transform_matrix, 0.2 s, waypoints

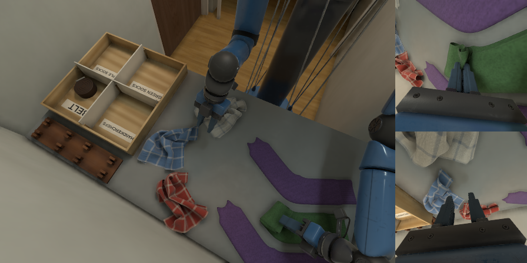R 408 -237 121, 37 -9 -93, 23 97 0, 32. L 598 106 31, -18 -57 -80, 26 76 -59, 8. Base. Camera 660 -139 731, -33 -17 -93, -36 93 -4
right matrix: -0.901 0.235 0.365 0.408 0.218 0.972 -0.087 -0.237 -0.375 0.001 -0.927 0.121; gripper: 0.032
left matrix: -0.949 0.257 -0.183 0.598 0.316 0.761 -0.566 0.106 -0.006 -0.595 -0.804 0.031; gripper: 0.008
base: 0.000 0.000 0.000

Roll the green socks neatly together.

right matrix: -0.901 0.235 0.365 0.408 0.218 0.972 -0.087 -0.237 -0.376 0.001 -0.927 0.121
left matrix: -0.964 0.202 -0.173 0.599 0.265 0.736 -0.622 0.111 0.002 -0.646 -0.764 0.030
